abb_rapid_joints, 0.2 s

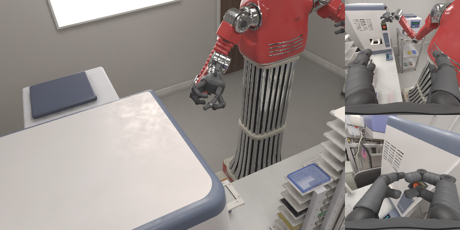R joints 0 34 36 130 5 -74 99, 434 -638 1422, 72 -66 -21, -61 -75 28, 0, tips 0 0 147, 18 11 108, -18 11 108, -18 -12 108. L joints 41 43 -18 121 -56 78 -129, 354 94 1471, -21 -93 -29, -97 23 -1, 126, tips 18 74 147, 18 -74 147, -18 -74 147, -18 74 147. Torso joints 738. Camera 1167 -1024 2047, -74 26 -62, 40 91 -9
T_ROB_R: MoveAbsJ [0.5,34.4,36.0,130.3,4.7,-73.8,98.9], vmax, fine, tool0;
T_ROB_R: g_MoveTo 0.0;
T_ROB_R: Set_thumb [0.4,-0.4,146.8];
T_ROB_R: Set_index [18.4,11.1,108.2];
T_ROB_R: Set_middle [-18.4,11.3,108.4];
T_ROB_R: Set_ring [-18.4,-11.5,107.9];
T_ROB_L: MoveAbsJ [40.8,43.2,-18.2,120.6,-55.6,77.9,-129.1], vmax, fine, tool0;
T_ROB_L: g_MoveTo 126.1;
T_ROB_L: Set_thumb [18.4,74.0,146.6];
T_ROB_L: Set_index [18.4,-74.1,146.5];
T_ROB_L: Set_middle [-18.4,-74.1,146.5];
T_ROB_L: Set_ring [-18.4,74.1,146.5];
Set_torso [738.2];

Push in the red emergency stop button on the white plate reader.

T_ROB_R: MoveAbsJ [1.6,29.7,31.4,126.0,-9.2,-72.4,104.3], vmax, fine, tool0;
T_ROB_R: Set_thumb [0.4,-0.3,146.8];
T_ROB_R: Set_index [18.4,11.0,108.1];
T_ROB_R: Set_middle [-18.4,11.5,108.4];
T_ROB_R: Set_ring [-18.4,-11.5,108.4];
T_ROB_L: MoveAbsJ [40.8,43.2,-18.2,120.6,-55.5,78.0,-129.2], vmax, fine, tool0;
